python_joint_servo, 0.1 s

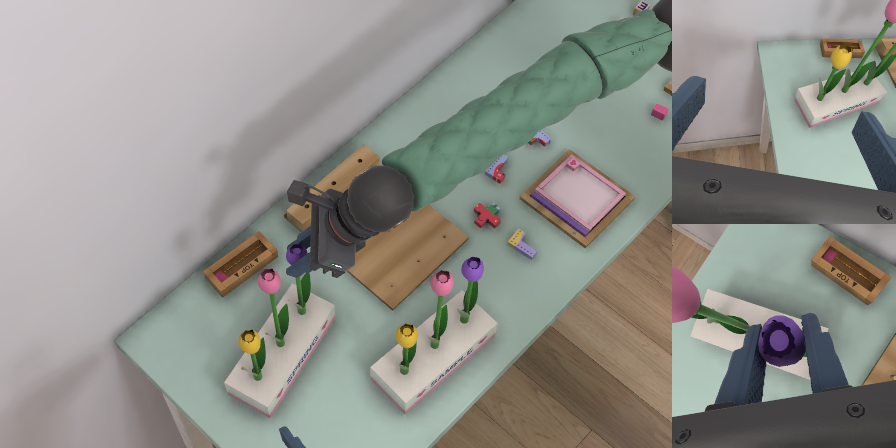R joints 113 5 -96 96 -92 56 42, 700 346 1022, 35 47 -81, 81 -58 2, 27. L joints 3 58 58 138 -101 99 13, 461 578 1105, 86 -6 -50, -11 -99 -7, 110. Torso joints 474. Base. Camera 23 700 2390, 43 -27 -86, -57 -82 -3
right.servo_j([1.969, 0.091, -1.670, 1.675, -1.609, 0.981, 0.738])
right.gripper.move(0.027)
left.servo_j([0.050, 1.008, 1.008, 2.414, -1.759, 1.726, 0.234])
left.gripper.move(0.110)
torso.move(0.474)
base.move(0.000, 0.000, 0.000)

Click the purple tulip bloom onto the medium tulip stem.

right.servo_j([1.966, 0.085, -1.670, 1.666, -1.608, 0.982, 0.734])
right.gripper.move(0.018)
